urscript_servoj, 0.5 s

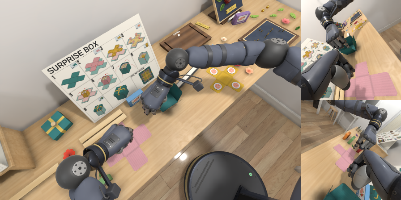R joints 74 26 -73 75 106 -60 -47, 591 -9 108, 2 18 -98, 8 98 18, 0, tips 21 44 80, 17 48 124, 6 44 75, -10 40 66, -22 39 59. L joints 56 23 -30 68 86 -93 -63, 601 131 107, 0 -17 -99, 2 99 -17, 0, tips 21 -44 80, 18 -46 124, 6 -43 75, -10 -40 66, -23 -39 60. Torso joints 635. Base. Camera 461 134 653, 29 -30 -91, -80 -59 -6
servoj([1.2887, 0.4530, -1.2680, 1.3012, 1.8460, -1.0516, -0.8269]) # right
rq_move(255) # right
set_thumb([0.021, 0.044, 0.080]) # right
set_index([0.017, 0.048, 0.124]) # right
set_middle([0.006, 0.044, 0.075]) # right
set_ring([-0.010, 0.040, 0.066]) # right
set_little([-0.022, 0.039, 0.059]) # right
servoj([0.9861, 0.4037, -0.5322, 1.1785, 1.4943, -1.6293, -1.1033]) # left
rq_move(255) # left
set_thumb([0.021, -0.044, 0.080]) # left
set_index([0.018, -0.046, 0.124]) # left
set_middle([0.006, -0.043, 0.075]) # left
set_ring([-0.010, -0.040, 0.066]) # left
set_little([-0.023, -0.039, 0.060]) # left
set_torso([0.635])
set_base([0.000, 0.000, 0.0000])

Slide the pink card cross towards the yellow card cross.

servoj([1.2344, 0.1107, -1.2859, 0.9004, 1.7988, -1.0456, -1.0043]) # right
set_thumb([0.021, 0.045, 0.080]) # right
set_index([0.017, 0.048, 0.125]) # right
set_middle([0.006, 0.043, 0.075]) # right
servoj([1.0644, 0.3868, -0.5472, 0.7347, 1.4529, -1.6160, -1.4639]) # left
set_thumb([0.021, -0.045, 0.081]) # left
set_index([0.017, -0.047, 0.124]) # left
set_middle([0.006, -0.043, 0.074]) # left
set_little([-0.022, -0.038, 0.060]) # left
set_base([0.000, 0.000, 0.0008])
